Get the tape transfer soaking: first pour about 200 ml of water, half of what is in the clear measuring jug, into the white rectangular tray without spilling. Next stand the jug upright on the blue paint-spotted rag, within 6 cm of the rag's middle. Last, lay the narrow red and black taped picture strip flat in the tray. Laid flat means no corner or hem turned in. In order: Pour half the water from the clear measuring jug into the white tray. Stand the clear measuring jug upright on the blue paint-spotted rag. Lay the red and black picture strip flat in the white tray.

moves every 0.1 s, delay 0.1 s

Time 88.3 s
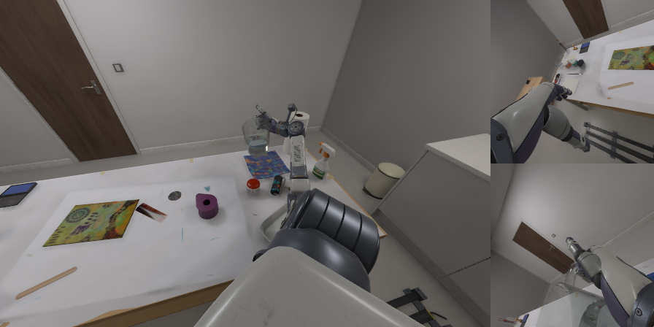C540 R509587428400509502502499600000t564596580i522544564m505546559r488548562l470553581e548620328 L345564227500600500583500444096t515512623i521394624m504394625r487393622l472396602e388559145 E444540

R540509468507505496500i501501498
R539509469507505497500
R537510470507506497500
R537511470506505497500m500501499
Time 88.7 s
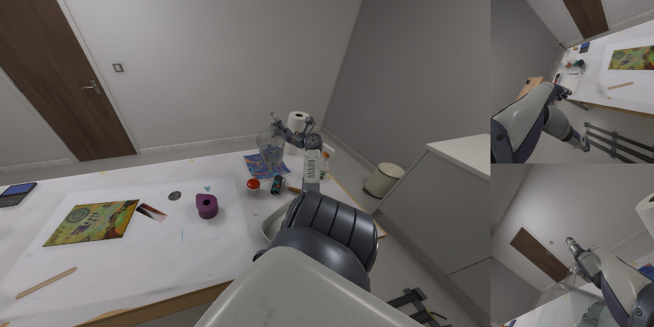C540 R524592416401512512510488599000t564596580i522544563m505546558r488548562l470553581e551628315 L345564227500600500583500444096t515512623i521394624m504394625r487393622l472396602e387559145 E444540

R536512470506505497500i500502498
R535512471506505497500
R534513472506505497500
R533513473506505497500
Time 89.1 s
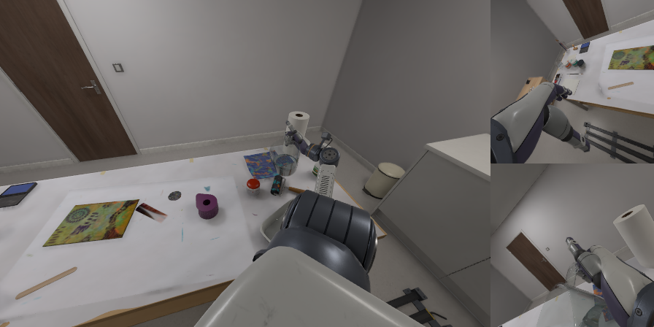C540 R541598403403514522518477596000t564596580i522544563m505546558r488548562l470553581e552632303 L345564227500600500583500444096t515512623i521394624m504394625r487393622l472396602e387559146 E444540

R532514474506505497500
R531514475505504497500
R530516475505504497500
R529517476505504498500
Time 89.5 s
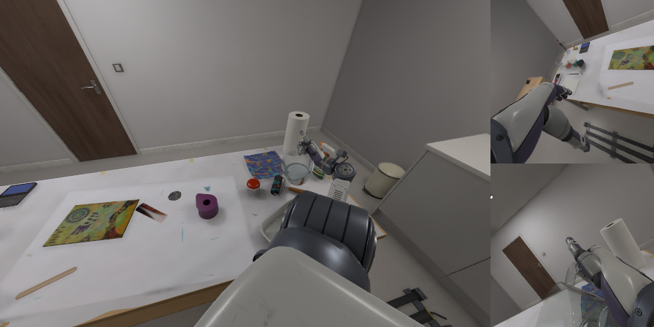C540 R552604394405515528523469592000t564596580i522544563m505546558r488548562l470553581e552635294 L345564227500600500583500444096t515512623i521394624m504394625r487393622l472396602e388559146 E444540

R527517478505504498500
R525515479504504498500
R522513482503503498500
R519511484503503498500
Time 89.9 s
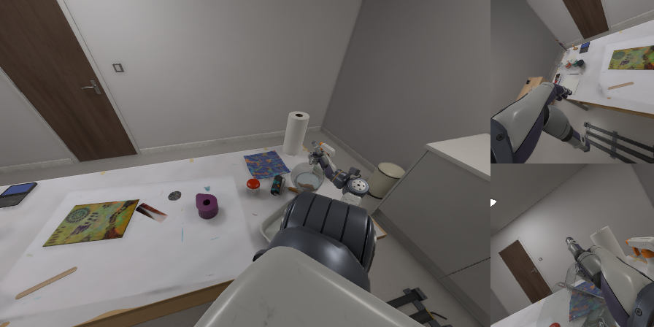C540 R562610386408515535527462588000t564596580i522544563m505546558r488548562l470553581e551636288 L345564227500600500583500444096t515512623i521394624m504394625r487393622l472396602e387559146 E444540

R516509487502502498500
R512507490502502498500
R508504493
R504502495
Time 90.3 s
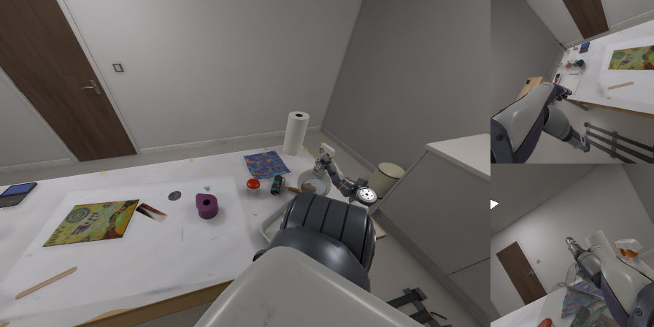C540 R568614382409515538529458586000t564596580i522544563m505546558r488548562l470553581e551636286 L345564227500600500583500444096t515512623i521394624m504394625r487393622l472396602e387559146 E444540

R502500498
hold
Rr500500499
hold
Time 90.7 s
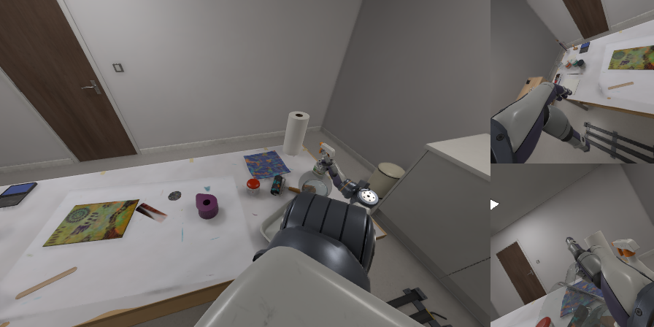C540 R568614382409515538529458586000t564596580i522544563m505546558r488548562l470553581e552636285 L345564227500600500583500444096t515512623i521394624m504394625r487393622l472396602e387559146 E444540

hold
hold
hold
R500499499500500499500
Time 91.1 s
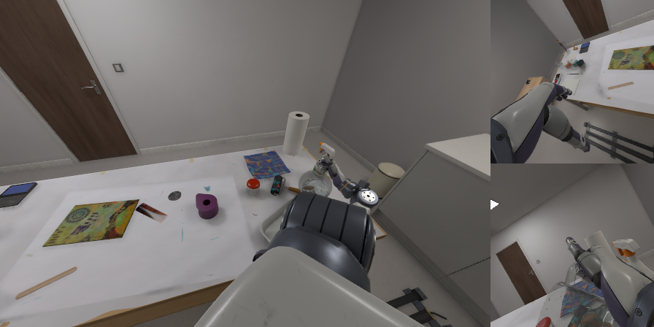C540 R568614382409515538529458586000t564596580i522544562m505546558r488548562l470553581e552636285 L345564227500600500583500444096t515512623i521394624m504394625r487393622l472396602e387559146 E444540

Rm500500499
hold
Ri501501498
hold
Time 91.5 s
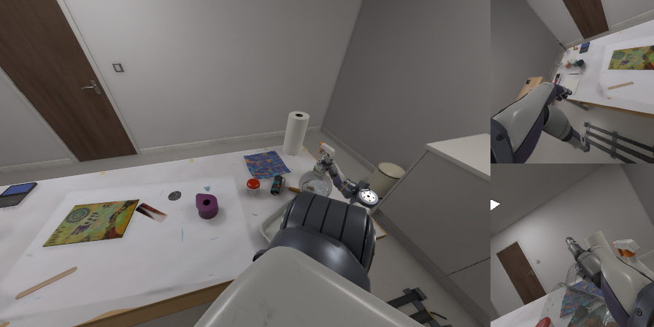C540 R568614382409515538529457586000t564596580i522544562m505545558r488548562l470553581e552636285 L345564227500600500583500444096t515512623i521394624m504394625r487393622l472396602e387559146 E444540

hold
Rm500501499
hold
hold
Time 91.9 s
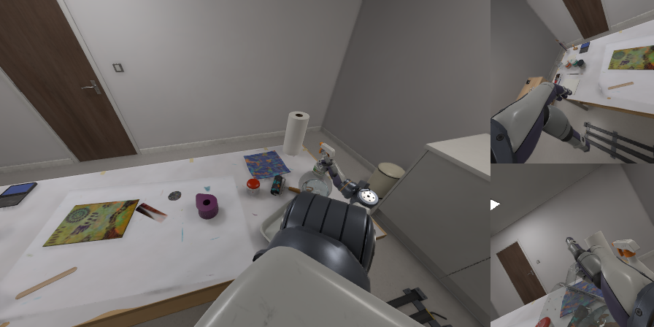C540 R568614382409515538529457586000t564596580i523543562m505545557r488548562l470553581e552636285 L345564227500600500583500444096t515512623i521394624m504394625r487393622l472396602e387559146 E444540

Rr500500499
Ri500501498
hold
hold
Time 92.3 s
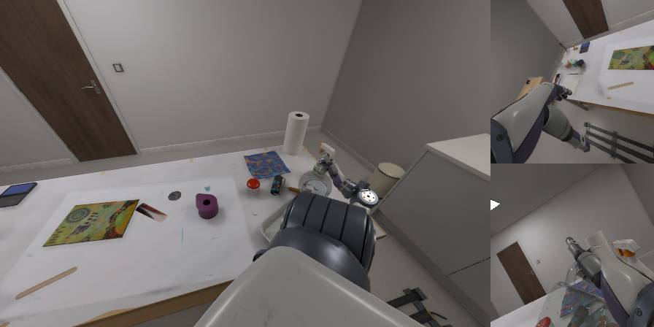C540 R568614382409515538529457586000t564596580i522543561m505545557r488548561l470553581e552636285 L345564227500600500583500444096t515512623i521394624m504394625r487393622l472396602e387559146 E444540

hold
hold
hold
hold
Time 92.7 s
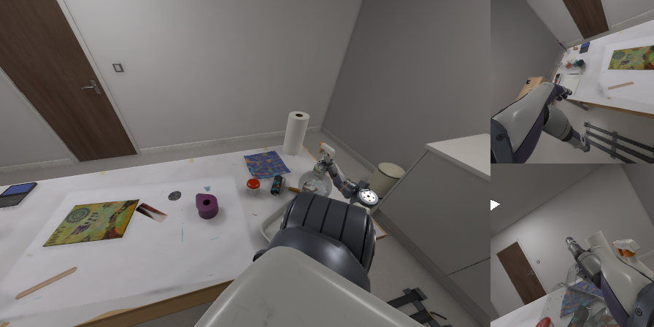C540 R568614382409515538529457586000t564596580i522543561m505545557r488548561l470553581e552636285 L345564227500600500583500444096t515512623i521394624m504394625r487393622l472396602e387559146 E444540

hold
Ri500502498
hold
hold
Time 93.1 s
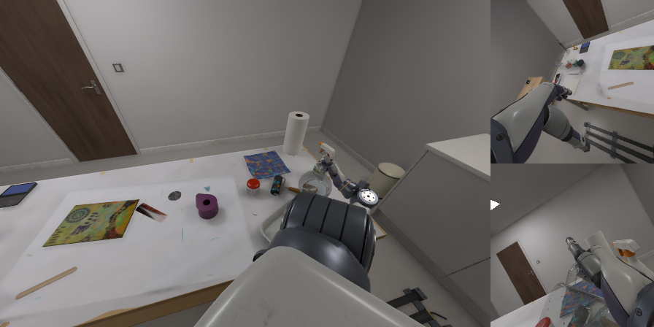C540 R568614382409515538529457586000t564596580i522543561m505545557r488548561l470553581e552636285 L345564227500600500583500444096t515512623i521394624m504394625r487393622l472396602e387559146 E444540

hold
Ri501501498
hold
hold
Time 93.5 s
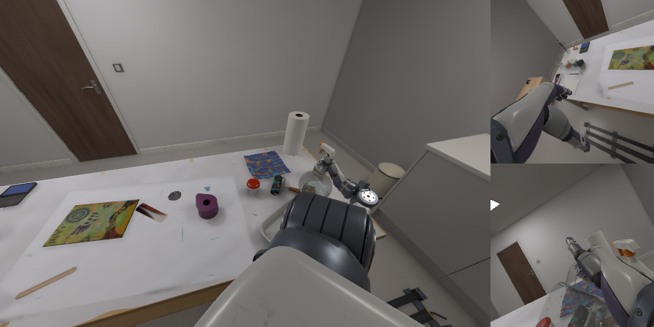C540 R568614382409515538529457586000t564596580i522543560m505545557r488548561l470553581e552636285 L345564227500600500583500444096t515512623i521394624m504394625r487393622l472396602e387559146 E444540

Rm500501499
Rr500500499
hold
hold
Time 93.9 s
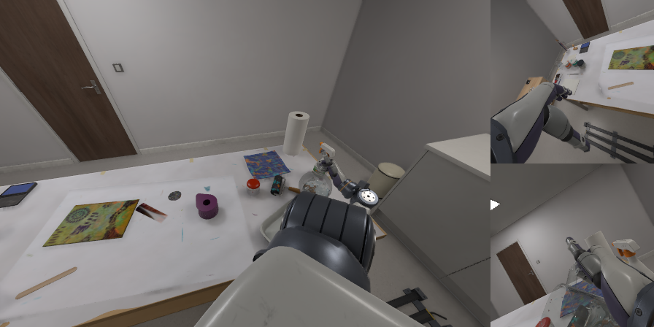C540 R568614382409515538529457586000t564596580i523542560m505545556r488547561l470553581e552636285 L345564227500600500583500444096t515512623i521394624m504394625r487393622l472396602e387559146 E444540

hold
hold
hold
hold
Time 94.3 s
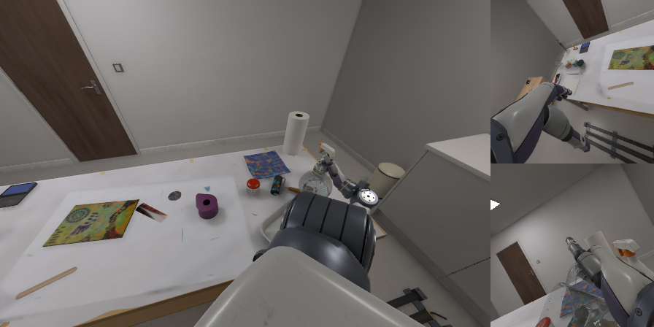C540 R568614382409515538529457586000t564596580i523542560m505545556r488547561l470553581e552636285 L345564227500600500583500444096t515512623i521394624m504394625r487393622l472396602e387559146 E444540

hold
Ri500501498
hold
hold
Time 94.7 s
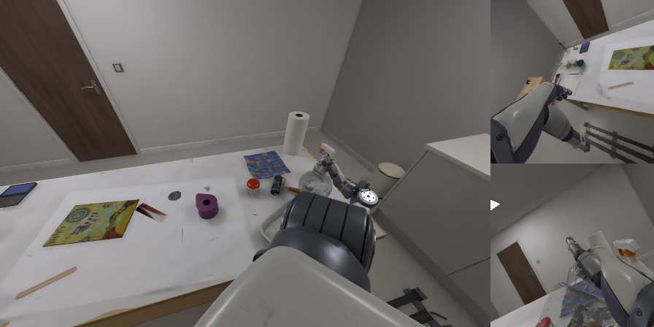C540 R568614382409515538529457586000t564596580i522542559m505545556r488547561l470553581e552636285 L345564227500600500583500444096t515512623i521394624m504394625r487393622l472396602e387559146 E444540

Rm500501499
hold
hold
hold
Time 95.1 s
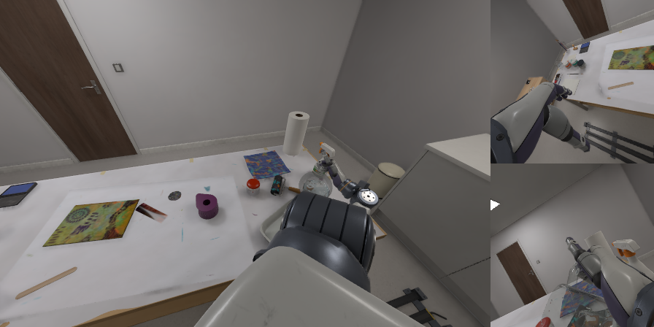C540 R568614382409515538529457586000t564596580i522542559m505545556r488547561l470553581e552636285 L345564227500600500583500444096t515512623i521394624m504394625r487393622l472396602e387559146 E444540

Rr500500499
Ri501502498
hold
hold
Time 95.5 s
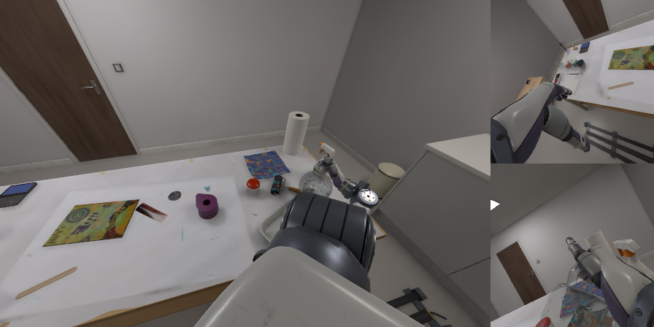C540 R568614382409515538529457586000t564596580i523542558m505545556r488547560l470553581e552636285 L345564227500600500583500444096t515512623i521394624m504394625r487393622l472396602e387559146 E444540

R500498499500501499500m501501499
R499498499501501499500
R499498498502500498500
R498498498502500497500
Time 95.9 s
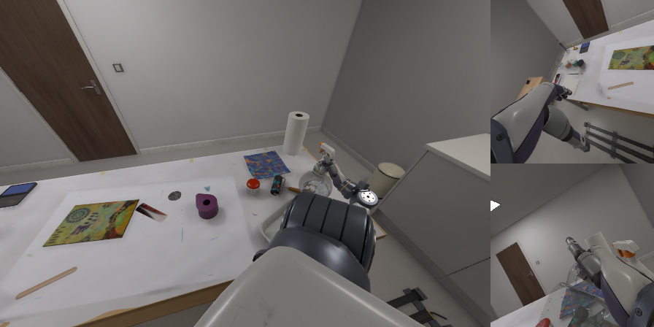C540 R568614382409515539529455584000t564596580i523542558m505544555r488547560l470553581e551636285 L345564227500600500583500444096t515512623i521394624m504394625r487393622l472396602e388559146 E444540

R498498497503500497500
R497498496504500497500r500500499
R497497496505500496500
R497497496506501495500
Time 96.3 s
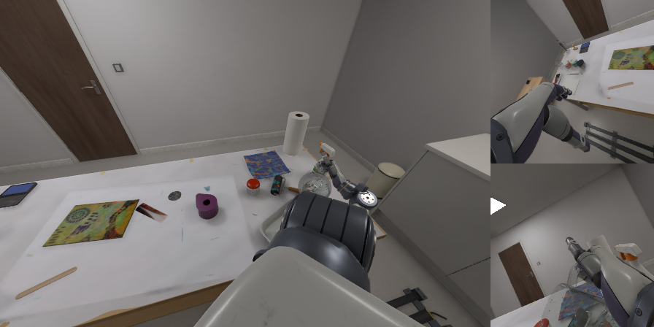C540 R567613381410516540527449582000t564596580i523542558m505544555r488547560l470553581e549637285 L345564227500600500583500444096t515512623i521394624m504394625r487393622l472396602e387559146 E444540

R496497496506501495500m500501499
R496498495506500496500
R496498495505500496500
R497498495505501496500r500500499
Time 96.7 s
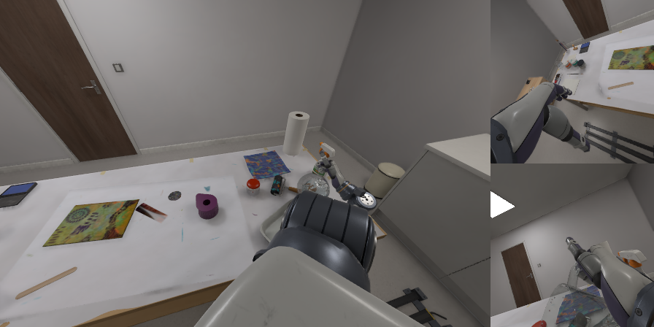C540 R566613379411517542525441576000t564596580i523542558m505544555r488546560l470553581e547637285 L345564227500600500583500444096t515512623i521394624m504394625r487393622l472396602e387559146 E444540

R497498495505501495500
R497499495505500496500m500501499
R497499495504500496500
R497499496503500496500
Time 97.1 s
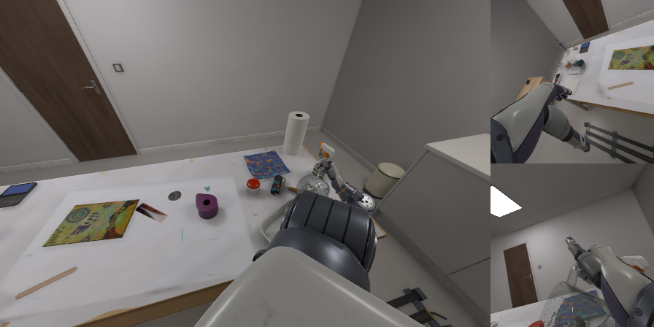C540 R565613377412518544523434572000t564596580i523542558m505544554r488546559l470553581e545638285 L345564227500600500583500444096t515512623i521394624m504394625r487393622l472396602e387559146 E444540

R497498496503500496500m500501499
R497499496503500496500
R497499496503500497500r500500499
R497499497503500497500
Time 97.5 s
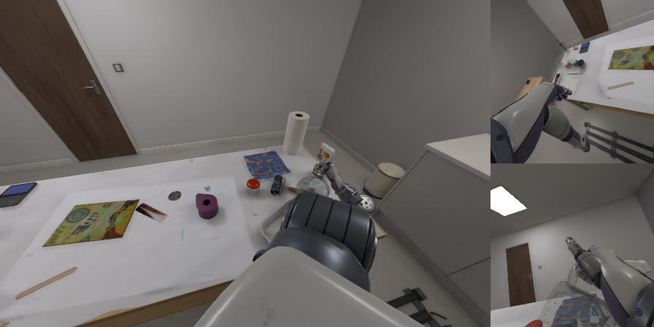C540 R563613376413519546520429568000t564596580i523542558m505544554r488546559l470553581e544638285 L345564227500600500583500444096t515512623i521394624m504394625r487393622l472396602e387559146 E444540

R498499497502499497500
R498500497502499497500
R499500497r500500499
R499499497501500498500m500501499
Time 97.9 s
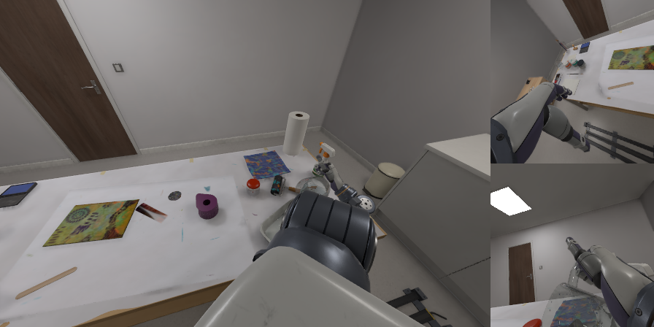C540 R563613375413520545518427566000t564596580i523542558m505544554r488545558l470553581e543638285 L345564227500600500583500444096t515512623i521394624m504394625r487393622l472396602e387559146 E444540

R499499498501500498500
R498499498501500498500
R498499498501500498500
R498499498501500498500r500500499
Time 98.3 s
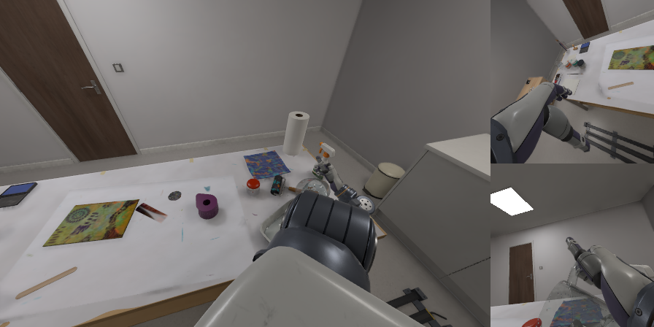C540 R562613374414520546517425564000t564596580i523542558m505544554r488545558l470553581e543638284 L345564227500600500583500444096t515512623i521394624m504394625r487393622l472396602e387559146 E444540

R499499498501500498500
R499499497501500498500
R499499497501500498500
R499499498502500498500
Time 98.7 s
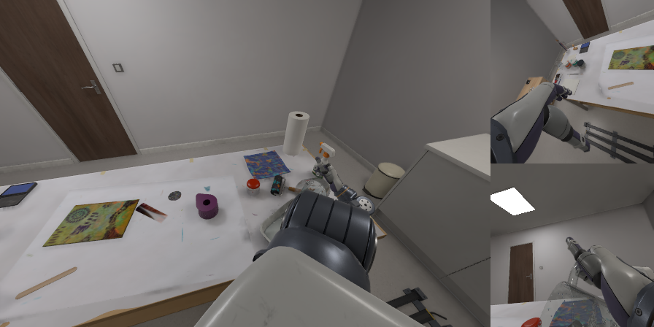C540 R562613374414521546515424563000t564596580i523542558m505544554r488545557l470553581e542638284 L345564227500600500583500444096t515512623i521394624m504394625r487393622l472396602e387559146 E444540

R499499498i500501499m500501499
R499499498501500498500
R498500498501500498500r500500499
R498500498501500498500
